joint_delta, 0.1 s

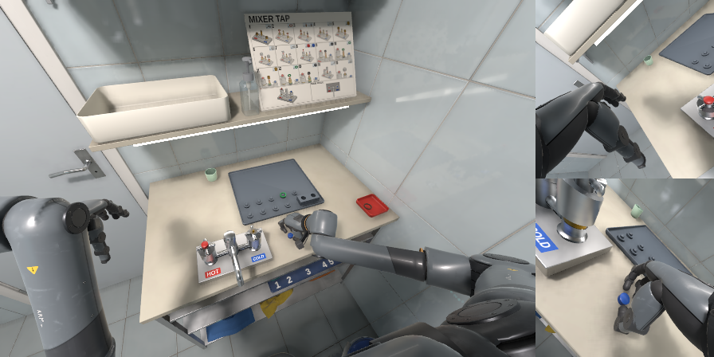R joints 12 61 -53 110 19 -38 46, 499 -217 -1, 0 1 -100, 94 34 0, 17, tips 17 23 108, 26 69 109, 6 44 75, -13 40 67. L joints 11 8 2 138 7 -112 7, 467 267 272, 0 0 -100, -100 0 0, 96, tips 17 13 122, 29 -106 123, 6 -107 125, -18 -107 121. Torso joints 760. Base. Camera 129 -22 681, 71 -19 -68, -26 -96 0

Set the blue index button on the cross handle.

R499498499497499501500495t500504500i500496500m500500500r500500500 L501500500499500500500500 B500500500
